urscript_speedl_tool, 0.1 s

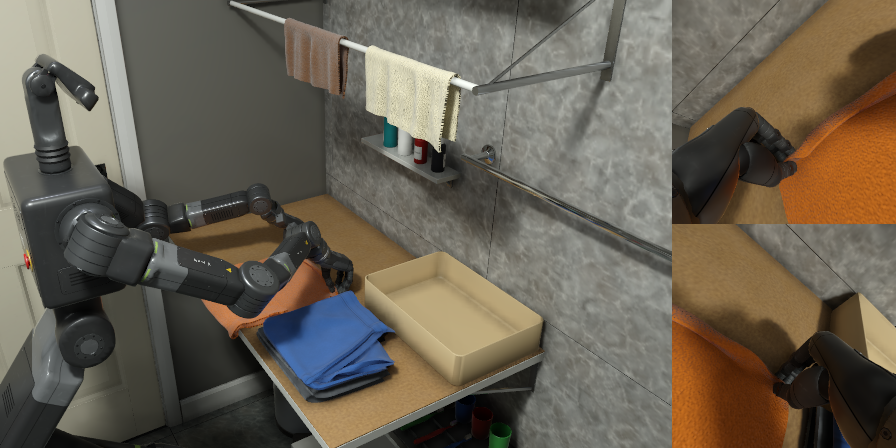R -11 989 1513, -2 100 1, 86 1 51, 1, tips 14 37 125, 18 54 126, 4 52 127, -13 47 122, -28 49 109. L -131 989 1709, -1 100 -1, -86 -1 -51, 4, tips 15 -33 125, 22 -53 126, 4 -53 128, -12 -53 121, -27 -49 109. Base. Camera 1806, 0 46 89, 100 1 0

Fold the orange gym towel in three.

speedl(in_tool([0.000, 0.000, 0.000, 0.00, 0.00, 0.00]), a=5) # right
rq_move(255) # right
set_thumb([0.000, 0.000, 0.000]) # right
set_index([0.000, 0.000, 0.000]) # right
set_middle([0.000, 0.000, 0.000]) # right
set_ring([0.000, 0.000, 0.000]) # right
set_little([0.000, 0.000, 0.000]) # right
speedl(in_tool([0.000, 0.000, 0.000, 0.00, 0.00, 0.00]), a=5) # left
rq_move(255) # left
set_thumb([0.014, -0.116, -0.062]) # left
set_index([-0.010, 0.063, -0.031]) # left
set_middle([0.004, 0.033, -0.019]) # left
set_ring([0.000, 0.000, 0.000]) # left
set_little([0.000, 0.000, 0.000]) # left
set_base([0.000, 0.000, 0.00])
